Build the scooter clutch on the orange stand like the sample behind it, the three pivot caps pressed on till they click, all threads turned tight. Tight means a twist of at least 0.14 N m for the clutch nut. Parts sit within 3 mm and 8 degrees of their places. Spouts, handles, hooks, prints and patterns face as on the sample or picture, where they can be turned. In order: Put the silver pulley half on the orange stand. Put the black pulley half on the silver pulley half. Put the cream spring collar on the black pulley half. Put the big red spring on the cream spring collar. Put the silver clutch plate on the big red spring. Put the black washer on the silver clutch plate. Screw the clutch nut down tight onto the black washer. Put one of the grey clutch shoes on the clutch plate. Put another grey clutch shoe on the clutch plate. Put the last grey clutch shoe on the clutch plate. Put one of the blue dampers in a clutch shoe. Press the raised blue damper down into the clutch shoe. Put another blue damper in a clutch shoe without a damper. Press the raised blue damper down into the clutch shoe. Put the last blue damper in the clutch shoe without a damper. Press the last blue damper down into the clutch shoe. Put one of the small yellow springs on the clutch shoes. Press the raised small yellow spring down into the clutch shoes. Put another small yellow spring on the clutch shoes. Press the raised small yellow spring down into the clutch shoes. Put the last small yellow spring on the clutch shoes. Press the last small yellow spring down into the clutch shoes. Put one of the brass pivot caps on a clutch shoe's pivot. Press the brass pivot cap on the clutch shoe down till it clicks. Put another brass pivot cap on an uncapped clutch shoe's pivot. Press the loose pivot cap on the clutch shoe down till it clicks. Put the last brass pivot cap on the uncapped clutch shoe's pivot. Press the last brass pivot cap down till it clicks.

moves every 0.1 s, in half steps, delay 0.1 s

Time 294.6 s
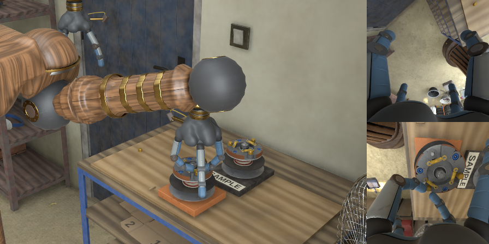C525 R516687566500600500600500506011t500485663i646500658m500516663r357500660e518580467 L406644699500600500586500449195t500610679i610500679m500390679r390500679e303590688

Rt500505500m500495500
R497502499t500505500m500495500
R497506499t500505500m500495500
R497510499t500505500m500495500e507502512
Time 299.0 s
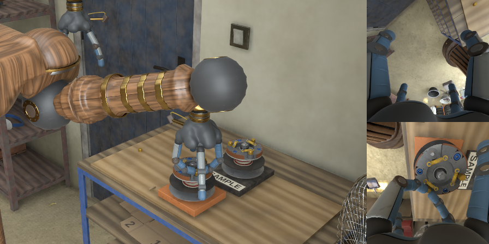C525 R516689566500600500600500507007t500487664i633500667m500514664r366500666e518580468 L406644699500600500586500449195t500610679i610500679m500390679r390500679e303590688

Rt500509493i496500503m500486490r503500502
Ri497500502m500485489r504500503
Rt500505497i499500501m500492495r501500500
Rt500500499i501500499m500500499r498500498
Rt500499500m500501500r497500498
Rt500498500m500502500
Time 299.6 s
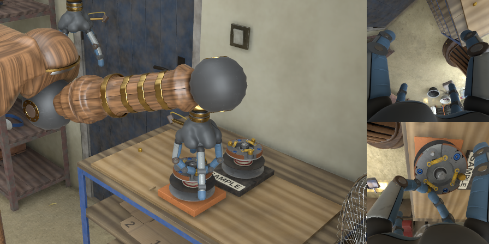C525 R516689566500600500600500507008t500487664i632500668m500514664r368500667e518580468 L406644699500600500586500449195t500610679i610500679m500390679r390500679e303590688

Rt500497500i501500499m500503500
Rt500497500m500503500
Rt500495499i506500496m500505499r495500497
Ri509500494r492500494
Ri510500493m500502499r492500493
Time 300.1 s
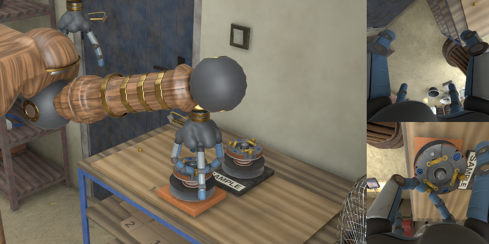C525 R516689566500600500600500506017t500482664i636500666m500518664r363500665e518580468 L406644699500600500586500449195t500610679i610500679m500390679r390500679e303590688

Ri507500494r494500495
Ri504500496r495500496
Ri502500498
Ri505500496r499500499
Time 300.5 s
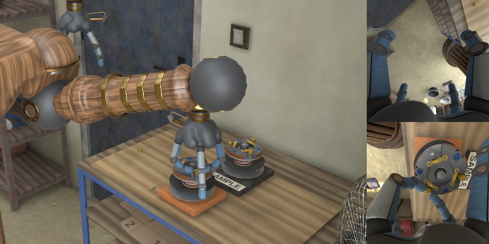C525 R516689566500600500600500506020t500480663i641500662m500520663r354500658e518580468 L406644699500600500586500449195t500610679i610500679m500390679r390500679e303590688

Ri505500496
hold
R495492504
R491482510
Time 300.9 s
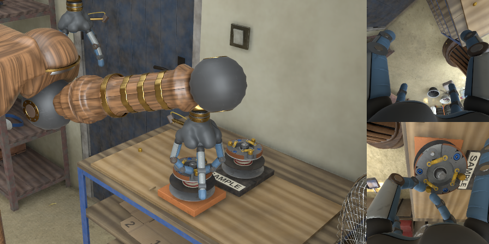C525 R516688566500600500600500506020t500480663i645500659m500520663r354500658e518580468 L406644699500600500586500449195t500610679i610500679m500390679r390500679e303590688

R483474522500498500500t500499500m500501500
R472470542500496500500
R461472562500492500500e533512566
R453476579500490500500e544534577
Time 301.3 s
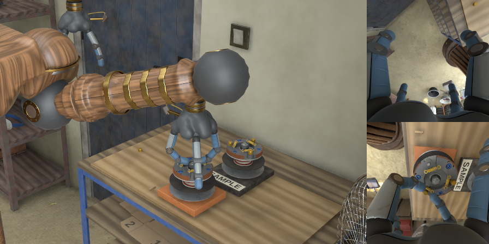C525 R511682575500600500600500510022t500479663i645500659m500521663r354500658e522579477 L405644699500600500586500449195t500610679i610500679m500390679r390500679e303590688

R450482587500492500500
R446486588500492500500
R445490589500490500500
R445496589502490499500e523506614
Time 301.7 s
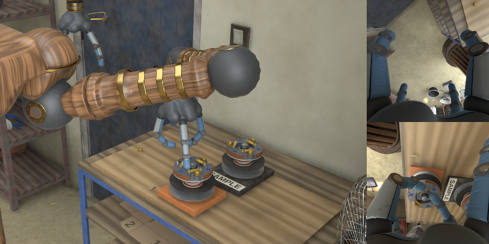C525 R500679595500600499599500517022t500479663i645500659m500521663r354500658e530582499 L406644699500600500586500449195t500610679i610500679m500390679r390500679e303590688

R446500588502490499500e516506615
R446504586500490500500e511512617
R446510588501490502500e506518615
R448514587503490501500e498520612
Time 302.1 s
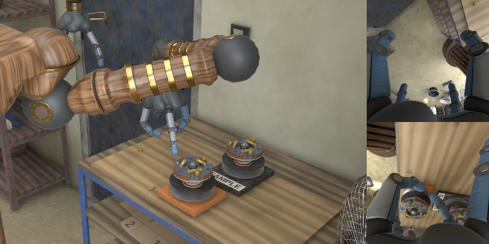C525 R488681615500600499597500524022t500479663i645500659m500521663r354500658e532584524 L405644699500600500586500449195t500610679i610500679m500390679r390500679e303590688

R449518585502490499500
R448524583502490499500
R450532582502492499500
R451540580502492499500e482538599
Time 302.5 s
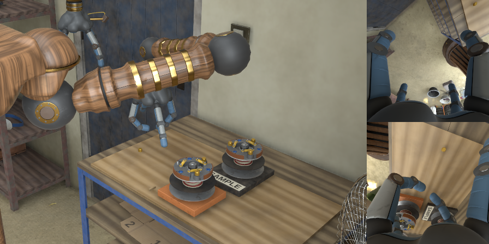C525 R477687634500600499595500531022t500479663i645500659m500521663r354500658e529590548 L405644699500600500586500449195t500610679i610500679m500390679r390500679e303590688

R455552574503492501500e477540593
R461564567503492501500e475548585
R468570553502494499500
R478572535504496498500
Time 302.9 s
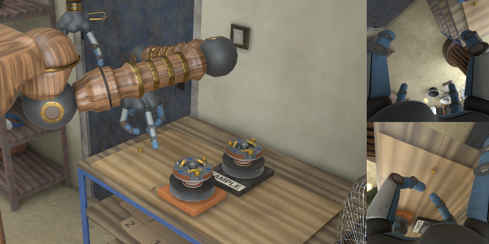C525 R468700649500600498593500536022t500479663i645500659m500521663r354500658e524600567 L405644699500600500586500449195t500610679i610500679m500390679r390500679e303590688

R486566519
R494552507503498501500e496536515
R500532500
hold
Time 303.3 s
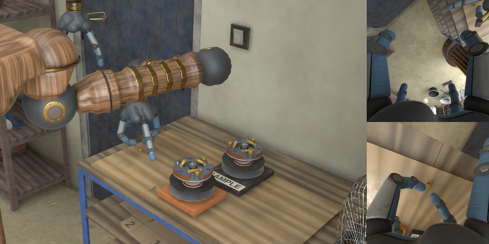C525 R467712652500600499593500538022t500479663i645500659m500521663r354500658e523607571 L405644699500600500586500449195t500610679i610500679m500390679r390500679e303590688

R501500497
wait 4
R501500497
hold
hold
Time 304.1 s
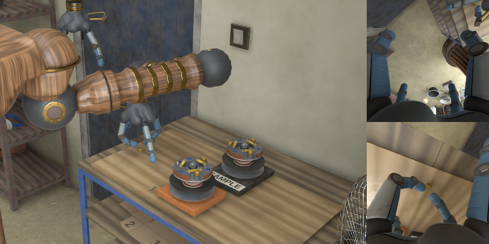C525 R467713652500600500593500538022t500479663i645500659m500521663r354500658e523608571 L405644699500600500586500449195t500610679i610500679m500390679r390500679e303590688

hold
R499504498
R499510498
R499516498
R499518498e497510508
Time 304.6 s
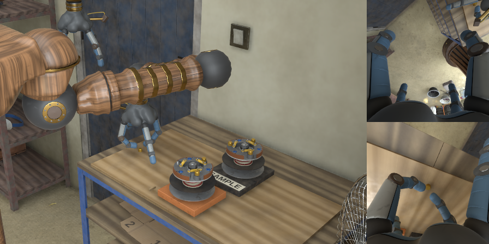C525 R467714652500600500593500538022t500479663i645500659m500521663r354500658e523608571 L405644699500600500586500449195t500610679i610500679m500390679r390500679e303590688

R499516498
R499510498
R498506496
R499500498
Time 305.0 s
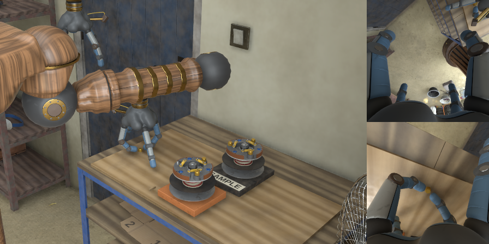C525 R467718652500600500593500538022t500479663i645500659m500521663r354500658e523610572 L405644699500600500586500449195t500610679i610500679m500390679r390500679e303589688

Rt500503500m500497500
Rt500506500m500495500
Rm500494500
Rt500506499m500494499
Rt500506499m500494499
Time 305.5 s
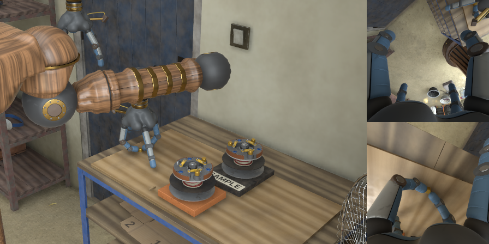C525 R467718652500600500593500538011t500485663i645500659m500515663r354500658e523610572 L405644699500600500586500449195t500610679i610500679m500390679r390500679e303589688

Rt500501499m500499499
Rt500503497i500500499m500494495r502500502
Ri499500501r505500504
Rt500504497i498500501m500493496r506500505
